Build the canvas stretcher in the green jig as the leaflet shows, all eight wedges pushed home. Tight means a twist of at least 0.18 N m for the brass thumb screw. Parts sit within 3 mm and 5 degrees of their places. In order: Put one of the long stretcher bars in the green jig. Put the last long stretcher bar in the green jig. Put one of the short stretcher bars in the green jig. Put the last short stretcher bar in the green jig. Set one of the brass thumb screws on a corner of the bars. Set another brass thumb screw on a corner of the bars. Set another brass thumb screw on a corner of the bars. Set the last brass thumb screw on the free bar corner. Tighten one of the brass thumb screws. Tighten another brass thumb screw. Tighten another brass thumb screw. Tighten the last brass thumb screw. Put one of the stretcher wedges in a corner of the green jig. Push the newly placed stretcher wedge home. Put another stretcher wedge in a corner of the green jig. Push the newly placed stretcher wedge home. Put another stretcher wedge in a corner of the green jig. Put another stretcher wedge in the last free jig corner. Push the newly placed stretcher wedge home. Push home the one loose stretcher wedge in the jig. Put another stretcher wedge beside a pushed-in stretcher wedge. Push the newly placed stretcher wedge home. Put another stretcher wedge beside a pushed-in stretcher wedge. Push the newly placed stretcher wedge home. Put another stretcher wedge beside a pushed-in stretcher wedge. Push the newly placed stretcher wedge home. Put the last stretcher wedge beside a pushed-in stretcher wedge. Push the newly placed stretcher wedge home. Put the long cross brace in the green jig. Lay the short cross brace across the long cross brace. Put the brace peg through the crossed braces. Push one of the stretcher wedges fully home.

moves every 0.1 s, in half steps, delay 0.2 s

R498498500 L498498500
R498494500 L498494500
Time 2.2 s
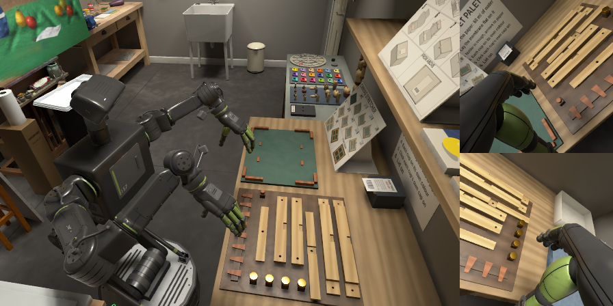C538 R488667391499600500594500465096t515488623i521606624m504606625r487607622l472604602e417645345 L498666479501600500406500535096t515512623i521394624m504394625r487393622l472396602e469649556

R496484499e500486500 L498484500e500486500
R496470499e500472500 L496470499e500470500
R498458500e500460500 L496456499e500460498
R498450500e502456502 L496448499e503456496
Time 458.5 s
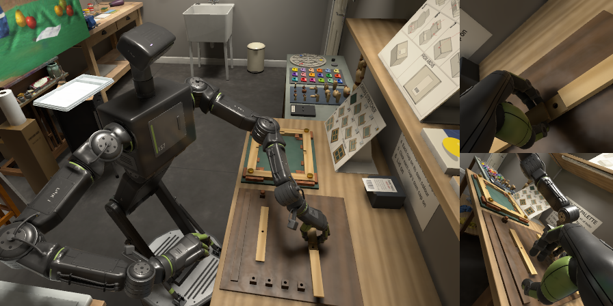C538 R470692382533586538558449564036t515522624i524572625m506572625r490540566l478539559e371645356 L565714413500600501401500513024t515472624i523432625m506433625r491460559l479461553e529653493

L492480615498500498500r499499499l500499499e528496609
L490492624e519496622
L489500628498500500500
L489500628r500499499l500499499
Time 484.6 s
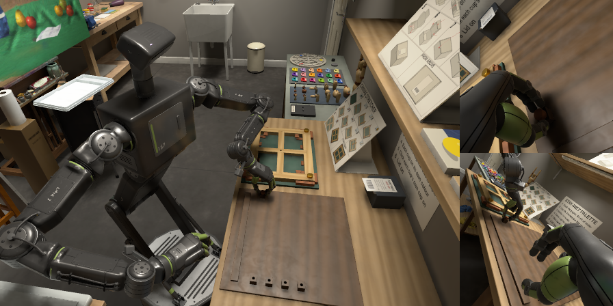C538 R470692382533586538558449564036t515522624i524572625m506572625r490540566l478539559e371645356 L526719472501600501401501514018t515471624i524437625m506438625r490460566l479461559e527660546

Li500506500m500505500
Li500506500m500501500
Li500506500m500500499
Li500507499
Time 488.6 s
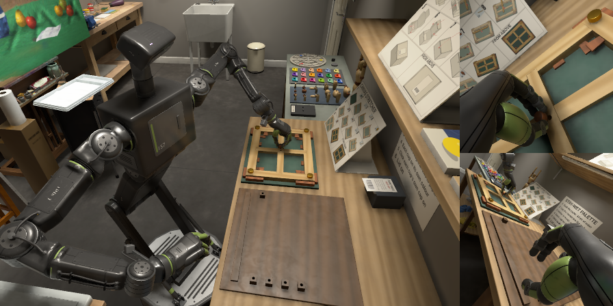C538 R470692383533586538558449564036t515522624i524572625m506572625r490540566l478539559e371645356 L554712544501600502401501515010t514469624i524445626m506442625r490457556l478459551e488620594

hold
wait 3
L498498498
Lt501492498m500506497
hold
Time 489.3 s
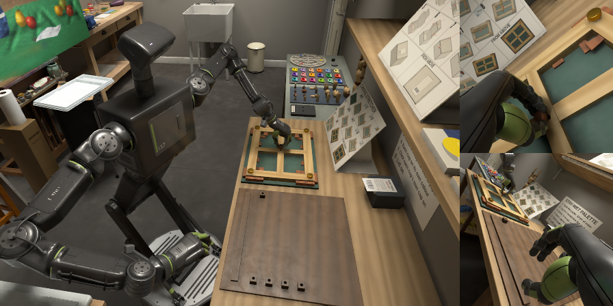C538 R470692383533586538558449564036t515522624i524572625m506572625r490540566l478539559e371645356 L554712544501600502401501515010t514469624i524445626m506442625r490457556l478459551e488620594

L500498500
hold
L500500498498500500500
L500502498494500501500
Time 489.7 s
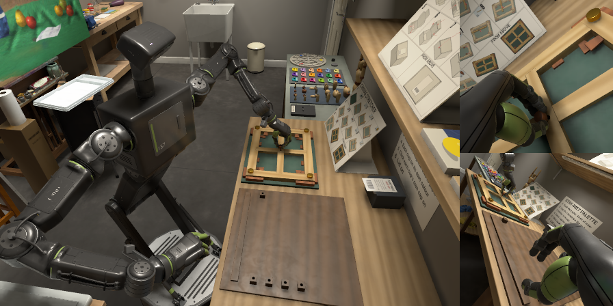C538 R470692383533586538558449564036t515522624i524572625m506572625r490540566l478539559e371645356 L554712544501600502401501515010t515469624i524445626m506443625r490457556l478459551e488620594

L502502498
L500502500498500500500
hold
L500502500
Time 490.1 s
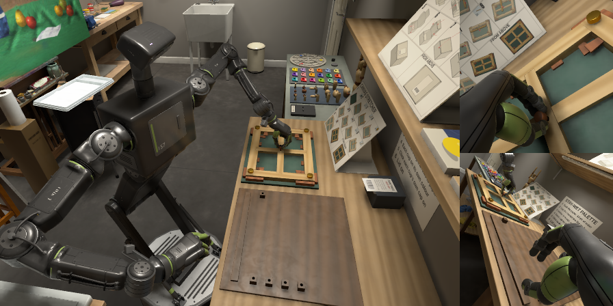C538 R470692383533586538558449564036t515522624i524572625m506572625r490540566l478539559e371645356 L554713543501600499401501515010t515469624i524445626m506443625r490457556l478459551e489620594

L500502500
L498504500
hold
L500500500
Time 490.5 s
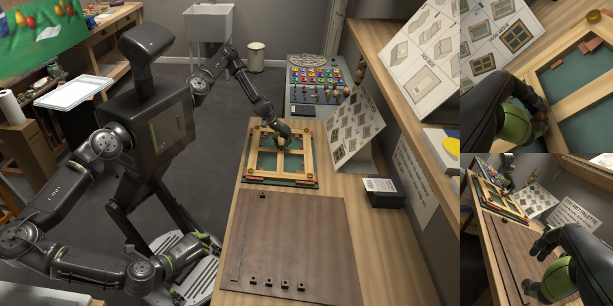C538 R470692383533586538558449564036t515522624i524572625m506572625r490540566l478539559e371645356 L554714543501600499401501515010t515469624i524445626m506443625r490457556l478459551e489621594

hold
hold
hold
L498502500
L498506500
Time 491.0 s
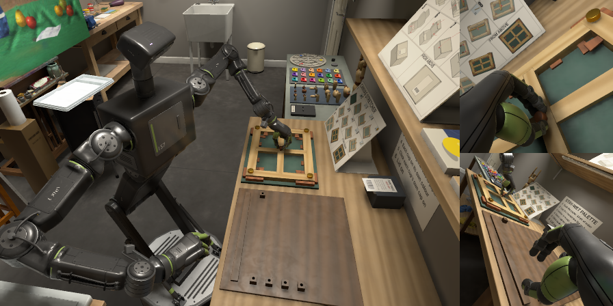C538 R470692383533586538558449564036t515522624i524572625m506572625r490540566l478539559e371645356 L554714543501600499401501515010t515469624i524445626m506443625r490457556l478459551e489621594

L498508500
L500508500
hold
hold
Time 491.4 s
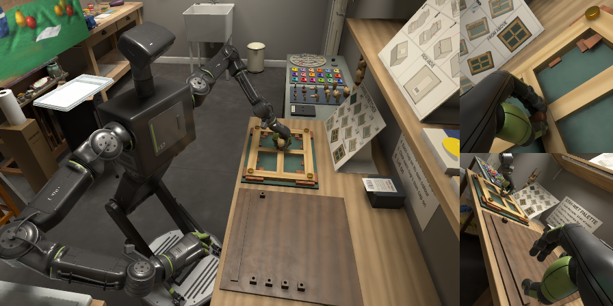C538 R470692383533586538558449564036t515522624i524572625m506572625r490540566l478539559e371645356 L554716543501600499401501515010t515469624i524445626m506443625r490457556l478459551e490622593

hold
Lt501496499i500501500m500503499
L498496500t500499500i500501500m500501500
Lt500502500i500498500m500498500
L498496500t500504500i500496500m500496500
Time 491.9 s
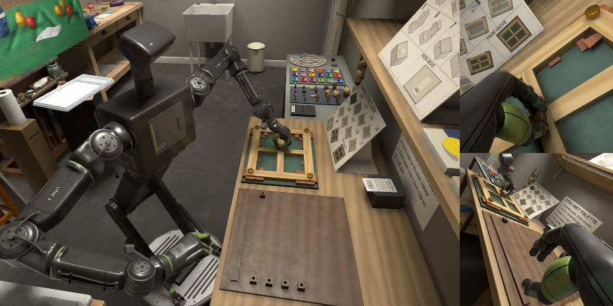C538 R470692383533586538558449564036t515522624i524572625m506572625r490540566l478539559e371645356 L554716543501600499401501515011t515469624i524445626m506442625r490457556l478459551e490622593

L500492500t500510499i499484499m500488499r500501502l500501502
L500488500t500519500i500476499m500479500r500503503l500501504
L500480500t500512500i500481499m500483500r500502506l500501503
L498470500i500490500r500501504l501501505
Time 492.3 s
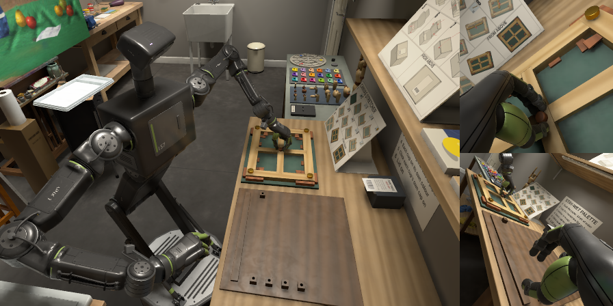C538 R470692383533586538558449564036t515522624i524572625m506572625r490540566l478539559e371645356 L554715543501600499401501515027t515476624i523435626m506434625r490458557l478459552e490621594

L498456498
L498446491r500500502l501501504
L496438477r500500502l500500502
L496434458
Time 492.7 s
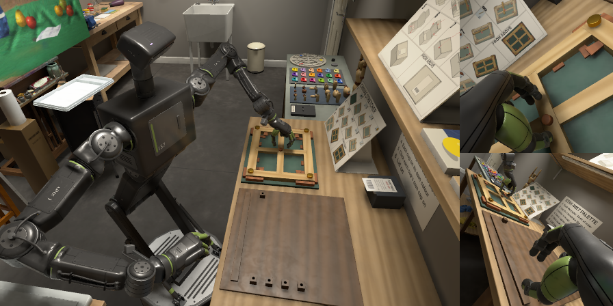C538 R470692383533586538558449564036t515522624i524572625m506572625r490540566l478539559e371645356 L554708543501600499401501515050t515486624i523420625m507421625r490460562l479461558e486618595

L494442434r500500502l500500501
L493456411502502500500
L493470399r500500502
L493478397502500500500
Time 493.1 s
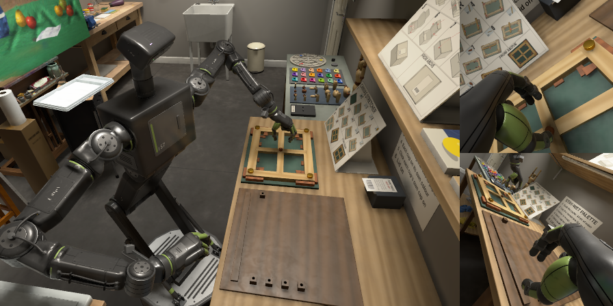C538 R470692383533586538558449564036t515522624i524572625m506572625r490540566l478539559e371645356 L553695532501600499401501515051t515486624i523420625m507420625r490460564l479461559e489619593

L492480395
L492480397
L491482400502500500500
L491482409
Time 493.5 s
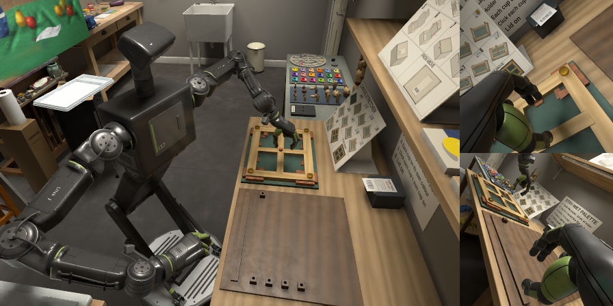C538 R470692383533586538558449564036t515522624i524572625m506572625r490540566l478539559e371645356 L551690509501600500401501515051t515486624i523420625m507420625r490460566l479461560e507631584

L493484421e563536429
L494486434e551520437
L495490450e537516448
L494492466
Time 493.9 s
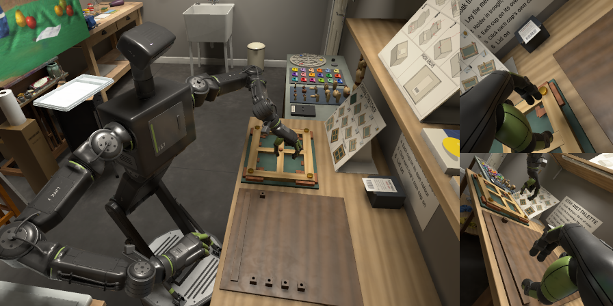C538 R470692382533586538558449564036t515522624i524572625m506572625r490540566l478539559e371645356 L550687490500600501401500515051t515486624i523420625m507420625r490460566l479461560e521639569

L495494483
L499498496
hold
hold
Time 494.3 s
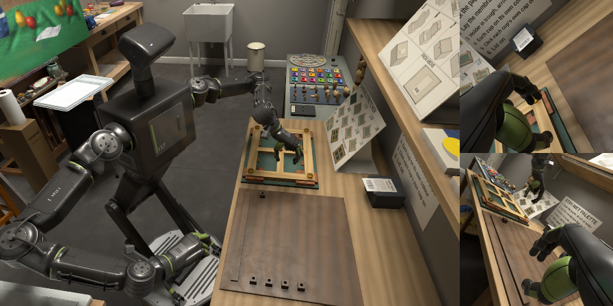C538 R470692382533586538558449564036t515522624i524572625m506572625r490540566l478539559e371645356 L549686483500600501401500515051t515486624i523420625m507420625r490460566l479461560e524641564

hold
hold
hold
L497498504
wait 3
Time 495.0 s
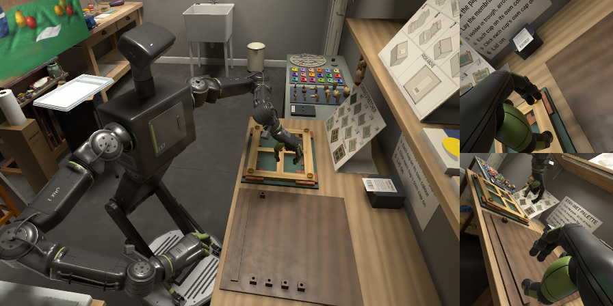C538 R470692383533586538558449564036t515522624i524572625m506572625r490540566l478539559e371645356 L549686484500600501401500515051t515486624i523420625m507420625r490460566l479461560e524641564

Lt505498501i501497500
L500498502t528484499i501481498m500488502r499501505l500500501
Lt549461487i502459490m499462500r498491535l499500514
Lt548441469i502446476m499441488r494449554l492478540
Lt521433456i502458475m498444477r493405531l483436536
Lt493445461i501479483m498466478r495411500l480422512
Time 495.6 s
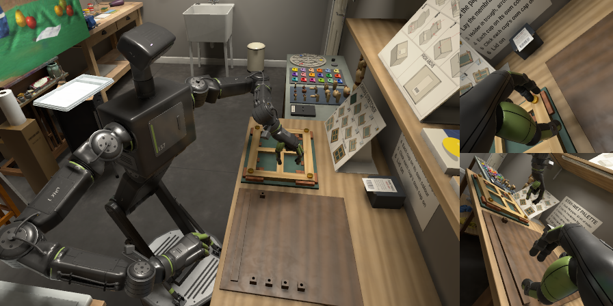C538 R470692383533586538558449564036t515522624i524572625m506572625r490540566l478539559e371645356 L550686484500600501401500515055t555462619i525390621m506394628r489459589l478462569e524641564

Lt485469478i501492491m499486487l485441487
Lt489489493i500498498m500497497
Lt496503506i501506506m500520514r500507505l498496496
Lt493512514i502517515m500577519r503554517l503523513
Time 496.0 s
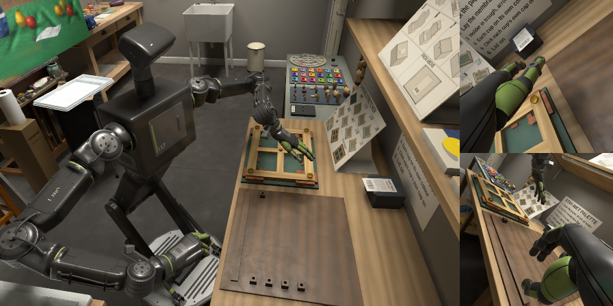C538 R470692383533586538558449564036t515522624i524572625m506572625r490540566l478539559e371645356 L550686484500600501401500515030t560399575i527358598m504349604r483363605l458383591e524641564

Lt485518517i502522518m501606482r506594490l514566509
Lt478518512i501524515m501583445r506585450l520578474
Lt481512506m501535446r504545443l515554453
Li500510505m500505474l508517461
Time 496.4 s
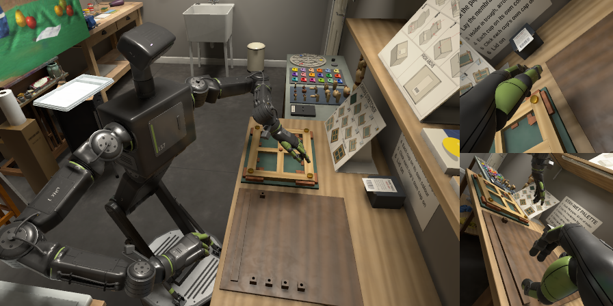C538 R470692383533586538558449564036t515522624i524572625m506572625r490540566l478539559e371645356 L550686484500600501401500515000t547412591i529376614m505445609r487440611l467428604e524641564

Lt497503500m500500493r500500491l503500486
Lt500502500m500499495r500499494l501499495
L502504509500502500500l500499496
L508512524500504500500r500499497l500499498
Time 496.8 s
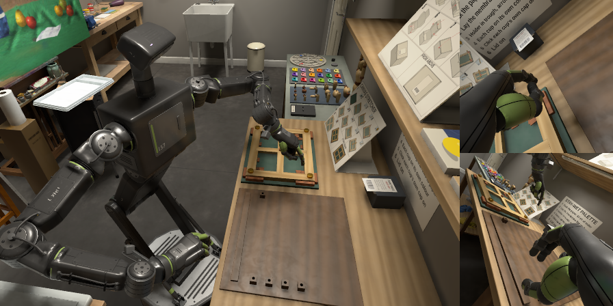C538 R470692382533586538558449564036t515522624i524572625m506572625r490540566l478539559e371645356 L550686484500600501401500515000t533421594i529390622m505461567r490464563l478463558e524641564

L516524544500510498500l500500499
L521534559500520498500
L524544574500530500500
L526550588500540500500
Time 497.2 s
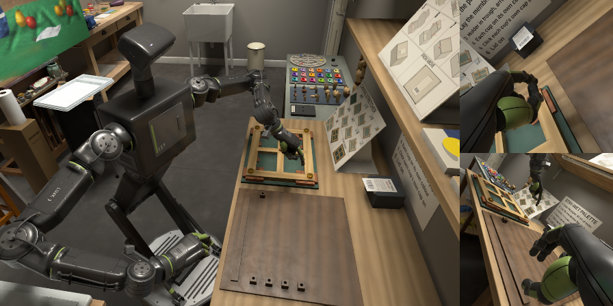C538 R470692382533586538558449564036t515522624i524572625m506572625r490540566l478539559e371645356 L552690490501600501402501521000t533422594i529390622m505460564r490463559l478462555e517639573

L519556600500550500500
L508558605500554502500
L492550596498550500500
L473532574496542497500
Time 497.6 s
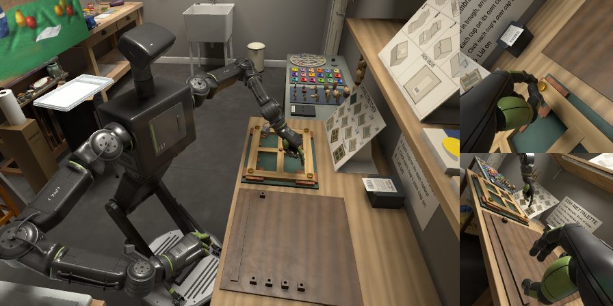C538 R470692383533586538558449564036t515522624i524572625m506572625r490540566l478539559e371645356 L557702510501600503414499551000t533422594i529390622m505460564r490463559l478463555e502628587

L459522555498536500500
L452518546500534500500
L437510539500536498500
L421502531500538498500e454476516
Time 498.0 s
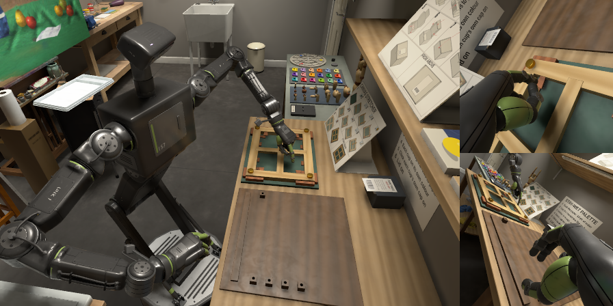C538 R470692383533586538558449564036t515522624i524572625m506572625r490540566l478539559e371645356 L551709525501600501434499575000t533422594i529390622m505460564r490463559l478463555e494619591

L414502524500536500500e442494523
L417506519500532500500
L434514516500524500500
L457526510500516502500
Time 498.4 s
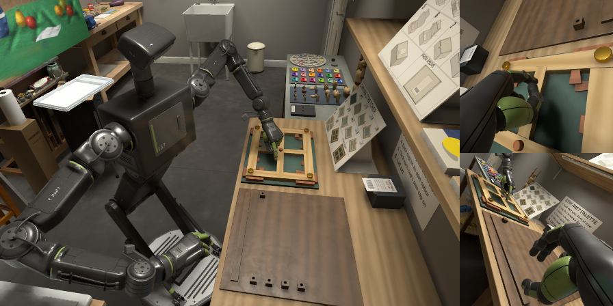C538 R470692383533586538558449564036t515522624i524572625m506572625r490540566l478539559e371645356 L534711532502600501455500589000t533422594i529390622m505460564r490463559l478463555e483616595

L479524504
hold
hold
hold
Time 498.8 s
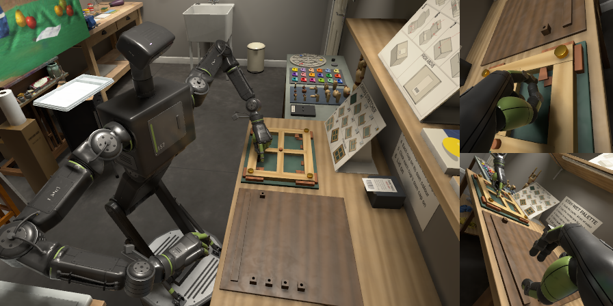C538 R470692383533586538558449564036t515522624i524572625m506572625r490540566l478539559e371645356 L526716533502600501464500593000t533422594i529390622m505460564r490463559l478463555e481617596

hold
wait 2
L500500498
hold
L500498498
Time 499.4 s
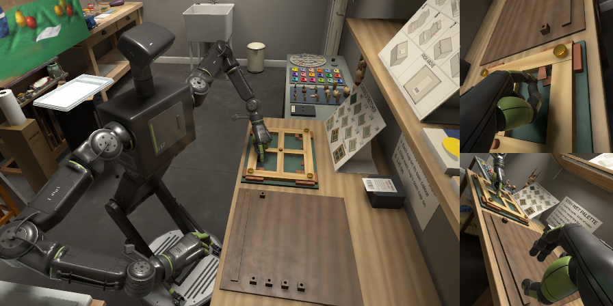C538 R470692383533586538558449564036t515522624i524572625m506572625r490540566l478539559e371645356 L526716533501600501464500593000t533422594i529390622m505460564r490463559l478463555e481617596

hold
hold
L500508500
L500518500
L500520498
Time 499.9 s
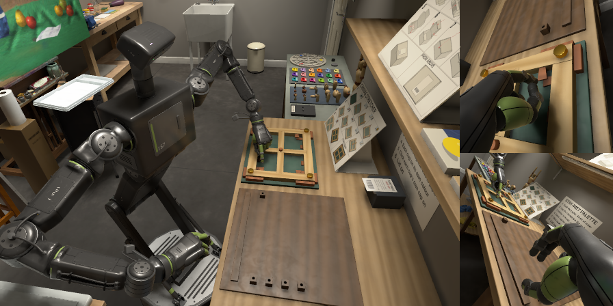C538 R470692383533586538558449564036t515522624i524572625m506572625r490540566l478539559e371645356 L526716533501600501464500593000t533422594i529390622m505460564r490463559l478463555e482618596

L500518498
L501514496
L501508496
L499502496
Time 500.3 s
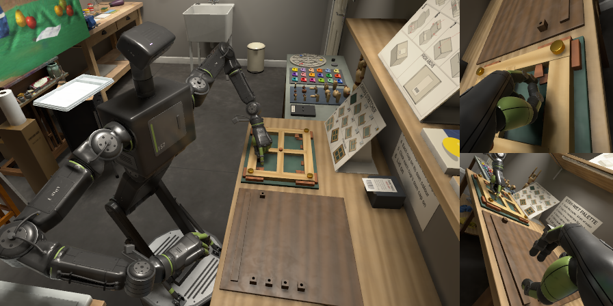C538 R470692383533586538558449564036t515522624i524572625m506572625r490540566l478539559e371645356 L527720533501600501464500593000t533422594i529390622m505460564r490463559l478463555e485620595

L499500494
hold
L501498496
L502498498
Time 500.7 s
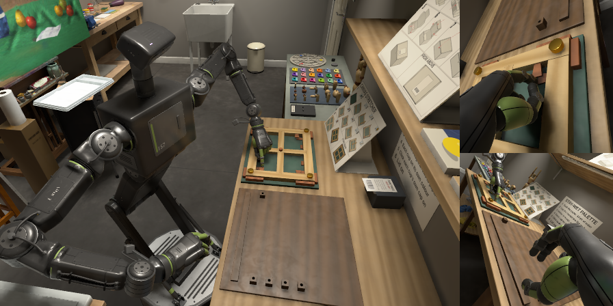C538 R470692383533586538558449564036t515522624i524572625m506572625r490540566l478539559e371645356 L527721532501600501464500593000t533422594i529390622m505460564r490463559l478463555e486620595

L502498498i500499499
Li500500499
hold
hold
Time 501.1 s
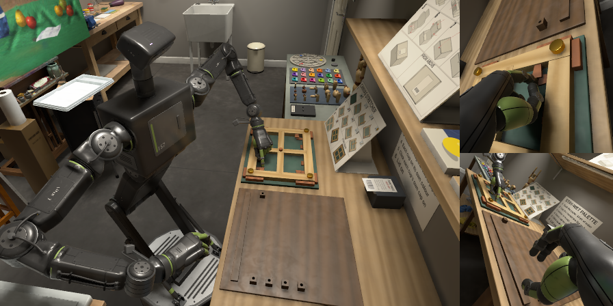C538 R470692383533586538558449564036t515522624i524572625m506572625r490540566l478539559e371645356 L527721531501600501464500593000t533422594i529390622m505460564r490463559l478463555e487620595

hold
L500498502
L499498506
L498494508
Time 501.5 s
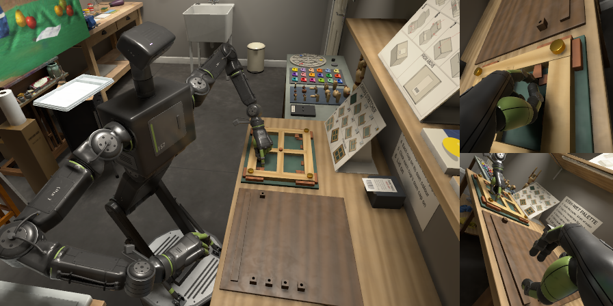C538 R470692383533586538558449564036t515522624i524572625m506572625r490540566l478539559e371645356 L527721531501600501464500593000t533422594i529391621m505460564r490463559l478463555e487620595

L498488508
L499480506
L502472502
L506466501500494500500
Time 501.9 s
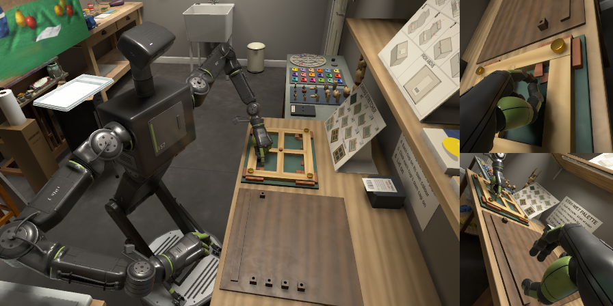C538 R470692383533586538558449564036t515522624i524572625m506572625r490540566l478539559e371645356 L527719533501600501464500593000t533422594i529391621m505460564r490463559l478463555e484619595

L512464502500488500500
L526470505500478500500
L535480509500468500500
L539486510500464500500
